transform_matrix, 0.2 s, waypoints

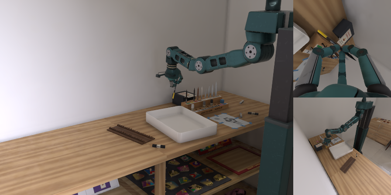R 733 -88 200, 38 -59 -71, 27 -67 69, 8, tips 0 -16 153, 9 5 153, -9 5 153. Base. Camera -838 1275 747, 77 -56 -30, -58 -81 0
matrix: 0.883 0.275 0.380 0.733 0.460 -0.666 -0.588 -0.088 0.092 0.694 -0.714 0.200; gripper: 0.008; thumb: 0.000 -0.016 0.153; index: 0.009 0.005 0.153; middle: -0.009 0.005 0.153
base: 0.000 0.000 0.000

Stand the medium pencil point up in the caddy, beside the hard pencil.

matrix: 0.834 0.275 0.478 0.733 0.549 -0.500 -0.670 -0.139 0.055 0.821 -0.568 0.211; gripper: 0.000; index: -0.005 -0.003 0.144; middle: 0.005 -0.003 0.144
